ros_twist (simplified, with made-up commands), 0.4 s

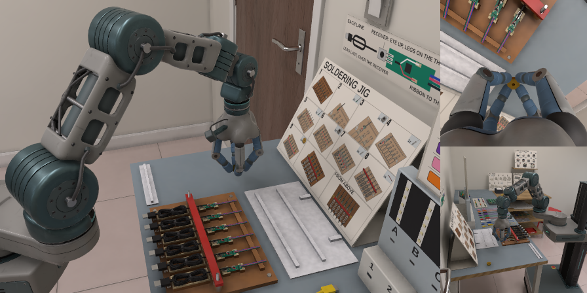R 549 221 877, 1 0 -100, -2 100 0, 18, tips 0 -19 156, 18 0 157, 0 19 157, -19 0 157. Base. Camera 454 -601 1459, 5 84 -53, 100 -7 -2

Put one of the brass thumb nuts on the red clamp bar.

twist: {linear: {x: -0.214, y: -0.101, z: -0.003}, angular: {x: -0.01, y: -0.01, z: 1.06}}
gripper: {position: 0.004}
thumb: {thumb_x: 0.000, thumb_y: 0.000, thumb_z: 0.000}
index: {index_x: 0.000, index_y: 0.000, index_z: 0.000}
middle: {middle_x: 0.000, middle_y: 0.000, middle_z: 0.000}
ring: {ring_x: 0.000, ring_y: 0.000, ring_z: 0.000}
cmd_vel: {linear: {x: 0.000, y: 0.000}, angular: {z: 0.000}}
